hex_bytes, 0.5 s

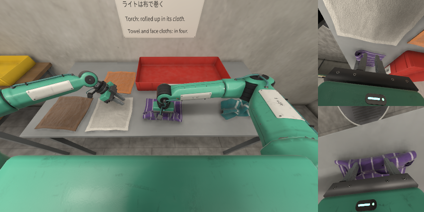R 25 580 327, 0 100 -1, -100 0 5, 80. L -224 515 394, 53 85 1, -1 0 100, 24. Base. Head 0 55. Camera 626, 0 82 57, 100 0 0

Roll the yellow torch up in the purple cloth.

71A7FE7E38008008004677FE8057FF800800800C89800800800800800
